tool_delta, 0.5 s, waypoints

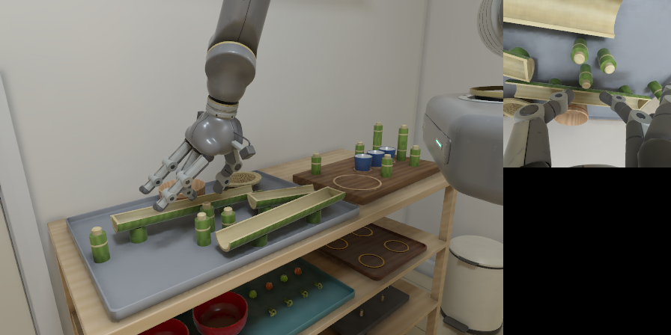R -108 247 685, -26 94 22, -74 -5 -67, 44, tips 0 -35 176, 30 125 157, 0 33 178, -30 124 158. Base. Camera 355, -1 29 96, 100 4 0

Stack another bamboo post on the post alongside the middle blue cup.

R516497544500500500501t500500500i500501500m500500500r500502498 B500500500
